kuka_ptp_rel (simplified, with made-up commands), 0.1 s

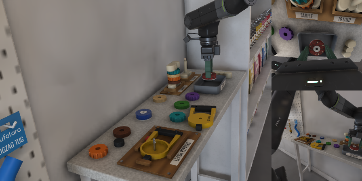R joints 11 43 63 0 74 -42, 623 -180 68, -1 0 -100, 51 -86 -1, 56. Torso joints 352. Base. Camera -70 715 416, 76 -56 -34, -62 -78 -11

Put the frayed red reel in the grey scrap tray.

PTP_REL {A1 0.00, A2 0.18, A3 0.55, A4 0.00, A5 -0.73, A6 0.00}
GRIP(46.1)
